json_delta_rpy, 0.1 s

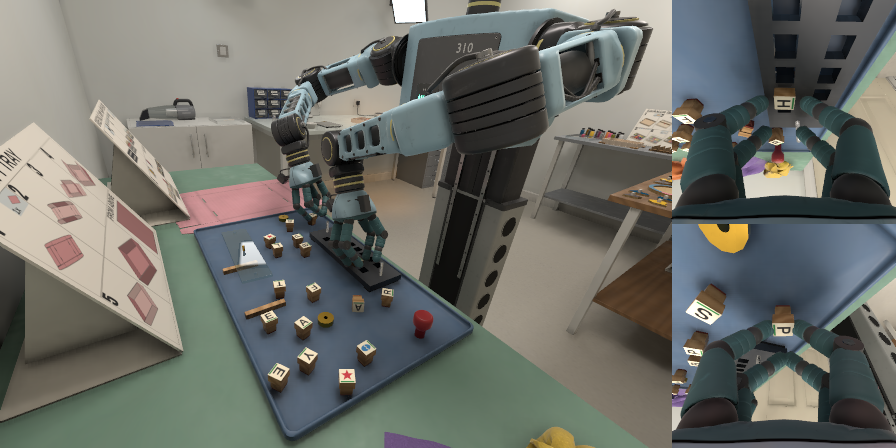R 320 -171 44, -19 38 -91, -90 -44 0, 14, tips 19 -16 130, 19 14 131, -19 6 127, -19 -4 127. L 344 66 48, -1 42 -91, -100 -2 0, 30, tips 18 23 131, 19 -23 131, -19 -21 131, -19 21 131. Base. Camera 671 471 374, -49 -75 -44, -85 52 6

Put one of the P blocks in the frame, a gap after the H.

{"right": {"grip": 0.00, "thumb": {"thumb_x": 0.0, "thumb_y": 1.4, "thumb_z": -0.8}}, "left": {"position": {"x": 0.1, "y": -0.1, "z": 1.8}}}
